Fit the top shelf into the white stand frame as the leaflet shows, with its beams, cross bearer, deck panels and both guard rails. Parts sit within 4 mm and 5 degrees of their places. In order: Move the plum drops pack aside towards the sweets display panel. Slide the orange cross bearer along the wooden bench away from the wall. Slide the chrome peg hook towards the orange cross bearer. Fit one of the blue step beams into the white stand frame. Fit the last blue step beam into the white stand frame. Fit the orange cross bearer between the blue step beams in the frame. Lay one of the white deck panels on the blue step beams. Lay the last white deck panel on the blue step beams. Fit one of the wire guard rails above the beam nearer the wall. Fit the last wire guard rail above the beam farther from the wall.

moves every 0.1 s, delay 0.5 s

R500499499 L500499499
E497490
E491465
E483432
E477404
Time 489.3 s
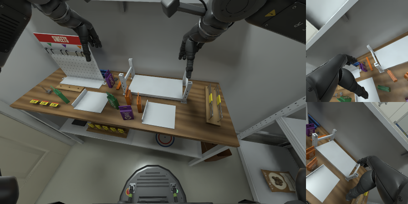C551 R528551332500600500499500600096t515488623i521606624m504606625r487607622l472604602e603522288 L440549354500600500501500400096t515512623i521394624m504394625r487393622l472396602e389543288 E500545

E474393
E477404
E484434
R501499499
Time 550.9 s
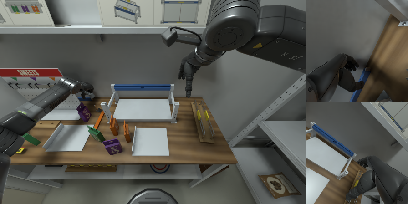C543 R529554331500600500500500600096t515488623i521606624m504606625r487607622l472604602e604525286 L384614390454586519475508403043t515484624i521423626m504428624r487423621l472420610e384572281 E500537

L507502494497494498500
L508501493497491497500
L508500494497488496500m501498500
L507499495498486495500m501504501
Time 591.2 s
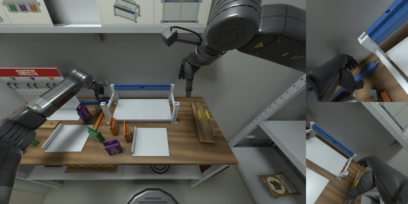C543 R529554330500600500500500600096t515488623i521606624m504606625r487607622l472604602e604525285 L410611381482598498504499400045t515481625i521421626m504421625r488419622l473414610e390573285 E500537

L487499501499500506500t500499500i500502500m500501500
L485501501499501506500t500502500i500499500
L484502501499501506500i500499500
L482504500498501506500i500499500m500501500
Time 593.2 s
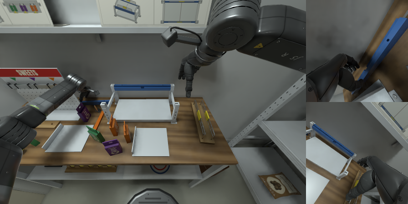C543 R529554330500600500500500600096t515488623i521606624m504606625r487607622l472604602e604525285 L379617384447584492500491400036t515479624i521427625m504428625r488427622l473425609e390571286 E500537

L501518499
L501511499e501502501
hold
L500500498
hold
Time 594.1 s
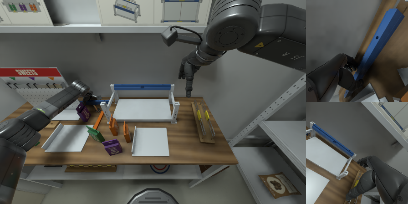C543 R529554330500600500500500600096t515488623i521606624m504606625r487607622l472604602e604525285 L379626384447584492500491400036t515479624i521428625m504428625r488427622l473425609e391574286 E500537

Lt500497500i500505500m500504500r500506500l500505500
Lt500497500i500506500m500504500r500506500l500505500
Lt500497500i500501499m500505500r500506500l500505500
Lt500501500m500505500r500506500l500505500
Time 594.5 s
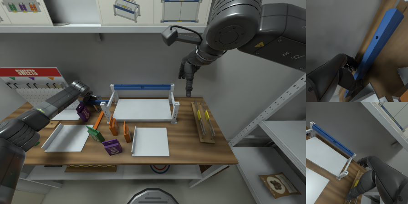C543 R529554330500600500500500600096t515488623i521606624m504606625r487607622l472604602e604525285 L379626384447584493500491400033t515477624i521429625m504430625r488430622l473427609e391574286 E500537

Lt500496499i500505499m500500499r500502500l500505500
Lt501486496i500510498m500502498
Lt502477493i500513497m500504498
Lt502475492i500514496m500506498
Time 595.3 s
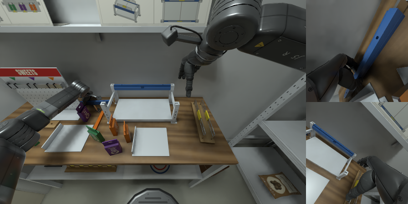C543 R529554330500600500500500600096t515488623i521606624m504606625r487607622l472604602e604525285 L379627383447584492500491400023t515473624i520435625m504436625r488442622l472439609e391574286 E500537

L501474499t501484495i499512496m500506498
L501474499t501482494i499510497m500508497
L501481498t501493498m500501500
L501488499t501489497i500510497m500503500r500502500l500502500
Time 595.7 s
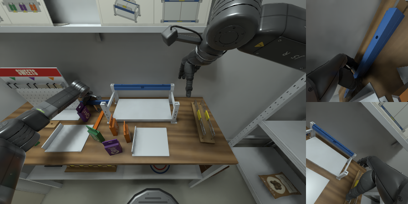C543 R529554330500600500500500600096t515488623i521606624m504606625r487607622l472604602e604525285 L379626383447584492500491400021t515471624i521435625m504435625r488441622l472439609e391574286 E500537

Lt501487496i500512496
Lt501484495i500513496m500504499
Lt501483493
Lt502481493i499515495m501506498r500502500l500502500
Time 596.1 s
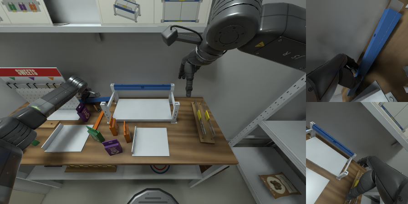C543 R529554330500600500500500600096t515488623i521606624m504606625r487607622l472604602e604525285 L379620383447584492500491400010t516464622i521440624m504439624r488441622l472439609e390571286 E500537

L501494499m501507498
L501490499i498516494l500502500
L501482499
L501473499500500501500
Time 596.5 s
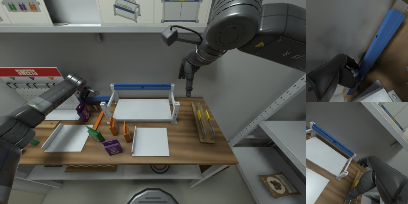C543 R529554330500600500500500600096t515488623i521606624m504606625r487607622l472604602e604525285 L379617383447584492500491400009t516464623i521440625m504439625r488443622l472441609e390570286 E500537

L502466500
L503464500500500501500
L503463499500501501500
L502462499500501501500
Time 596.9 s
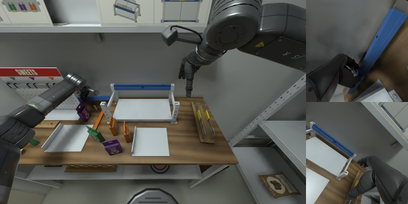C543 R529554330500600500500500600096t515488623i521606624m504606625r487607622l472604602e604525285 L379615383447584492500491400009t516464623i521441625m504440625r488445622l472443609e390570286 E500537

L502461499e502482503
L504460499500500501500e504482504
L507462498500501501500e504483504
L513468498e505487504
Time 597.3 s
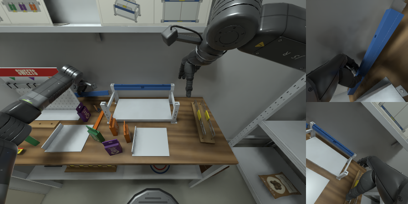C543 R529554330500600500500500600096t515488623i521606624m504606625r487607622l472604602e604525285 L379604384446584492500491400009t516464623i520441625m504440625r488445622l472444609e390566287 E500537

L521474498501501501500e505490504
R502499499 L529481498502501501500
R504498499 L537486497502501500500
R506498499 L543492496502501500500
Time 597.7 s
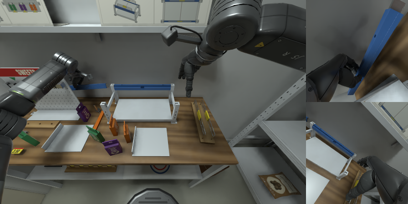C543 R529554330500600500500500600096t515488623i521606624m504606625r487607622l472604602e604525285 L380589384445583493499491400009t516464623i520441625m504440625r488445622l472444609e390559288 E500537

R509498498 L548495496503501500500
R512498498 L550498496503501500500
R516497499 L550498495503500500500
R519496499 L550498495503500500500e516499511
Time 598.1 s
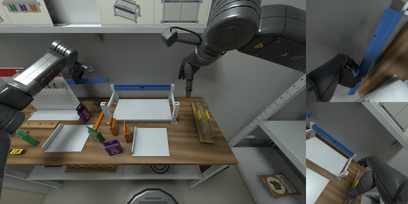C543 R529554330500600500500500600096t515488623i521606624m504606625r487607622l472604602e604525285 L387579383444583495497492400009t516464623i520441625m504440625r488445622l472444609e392555289 E500537

R521496499 L549498494503501500500e516498511
R521496498 L548498491503501500500e517499511
R521496499 L546498488503501500500
R521496499 L545498485503500500500
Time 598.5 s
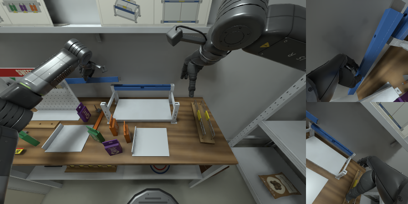C543 R532554330500600500500500600096t515488623i521606624m504606625r487607622l472604602e606526283 L405578382444583499496496400009t516464623i520441625m504440625r488445622l472444609e395556292 E500537

R518497499 L544499482503500500500
R513498499 L543499479503500500500
R507498499 L541499476503500500500
L540500473504500499500e515501507
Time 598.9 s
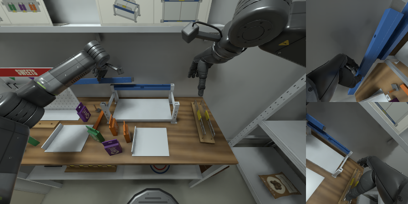C543 R540552330500600500500500600096t515488623i521606624m504606625r487607622l472604602e611527279 L425577380444583503495500400009t516464623i520441625m504440625r488445622l472444609e401556296 E500537

L538500470504500499500
L537499468504500500500
L538499467504500500500
R500499499 L538500468504500500500e521490508
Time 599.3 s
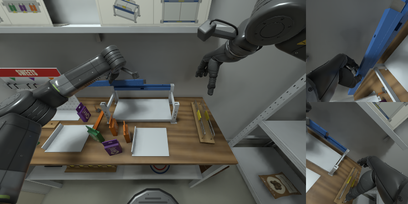C543 R547552330500600500500500600096t515488623i521606624m504606625r487607622l472604602e616530275 L442578374444582507495505400009t516464623i520441625m504440625r488445622l472444609e407557300 E500537

L537500468503500500500e521476507
L537499468503500500500e524463506
L533500470503500500500e524463504
R499499498 L526503476503500500500e522470502
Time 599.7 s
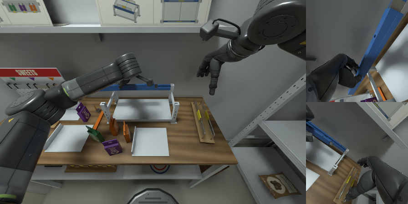C543 R548551330500600500500500600096t515488623i521606624m504606625r487607622l472604602e616530275 L458578363444582512495511401009t516464623i520441625m504440625r488445622l472444609e413558302 E500537

L517505484e517481501
L508506492e509489500
L501505497e505496500
Le502498500
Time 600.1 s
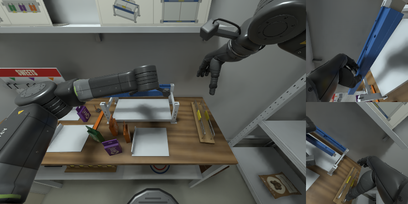C543 R548551330500600500500500600096t515488623i521606624m504606625r487607622l472604602e616530275 L474578350444581517494516401009t516464623i520441625m504440625r488445622l472444609e422551305 E500537

hold
hold
hold
hold
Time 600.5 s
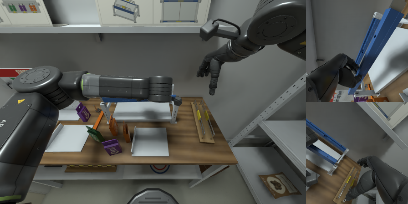C543 R548552330500600500500500600096t515488623i521606624m504606625r487607622l472604602e616530275 L482581343444580519494519402009t516464623i520441625m504440625r488445622l472444609e429542306 E500537

Li500516493m500505498
L498499499
R498498498 L497499499501500500500
hold
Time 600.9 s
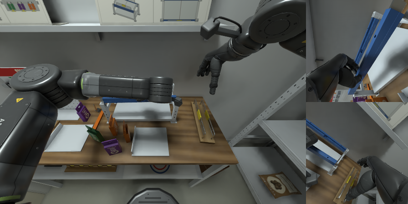C543 R548551330500600500500500600096t515488623i521606624m504606625r487607622l472604602e616529275 L482581343444581519494519402009t516464623i520441625m504440625r488445622l472444609e429540305 E500537

hold
hold
L500499499500499500500e502495499
L500499499501498501500e504492499
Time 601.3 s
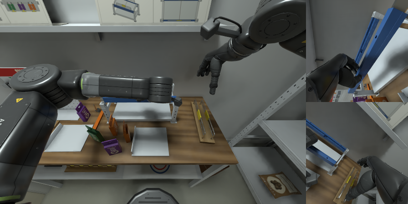C543 R548551330500600500500500600096t515488623i521606624m504606625r487607622l472604602e616529275 L482581343444581519494519402009t516464623i522442625m504440625r488445622l472444609e429541306 E500537

L500500498503497502500e508493500
L500502498503497503500
L501501499503497503500t504481493e512496501
L500500499503497503500e510492500
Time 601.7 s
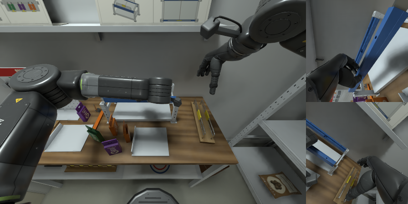C543 R548551330500600500500500600096t515488623i521606624m504606625r487607622l472604602e616529275 L481581343444580519494519402008t515464623i522442625m504440625r488445622l472444609e428541306 E500537

hold
hold
hold
hold
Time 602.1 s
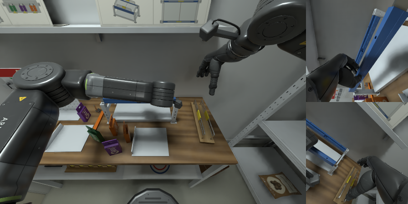C543 R548551330500600500500500600096t515488623i521606624m504606625r487607622l472604602e616530275 L482583343440578519497522403008t515464623i522442625m504440625r488445622l472444609e431539306 E500537

hold
L500498499e502496499
L500498499499500501500e504490498
L500499499i498516493m500503499e505490498
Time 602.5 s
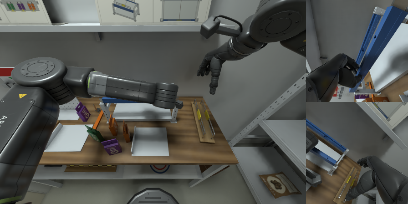C543 R548550330500600500500500600096t515488623i521606624m504606625r487607622l472604602e616529275 L482582343438576520499524403008t516465623i522442625m504441625r488445622l472444609e433537305 E500537

L499501499499501501500e504491498
L499502499e501492498
L499504499e502496499
L499508498e504499500
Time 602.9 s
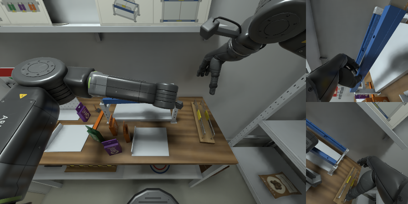C543 R548551330500600500500500600096t515488623i521606624m504606625r487607622l472604602e616530275 L482583343438576519499524403008t516465623i522442625m504442624r488445622l472444609e434537306 E500537

L499508499e504498500
L499504499e503496499
L499501499
hold
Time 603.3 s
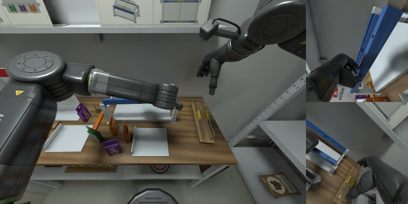C543 R548551330500600500500500600096t515488623i521606624m504606625r487607622l472604602e616530275 L482583343437575519498523403008t516465623i521441625m504442624r488445622l472444609e435533305 E500537

hold
hold
L500500499
L500502499e503496500
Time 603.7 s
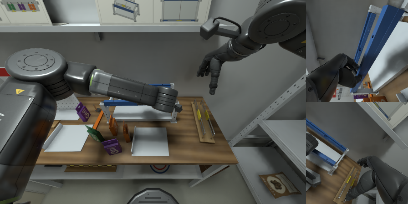C543 R548551330500600500500500600096t515488623i521606624m504606625r487607622l472604602e616530275 L482587343437575519498523403008t516465623i521442625m504442624r488445622l472444609e436532304 E500537

L500506499500500501500i499517493m500502500e507495499
L500508499e508496499
L500509499499500502500e506500501
L499508499e504502501
hold
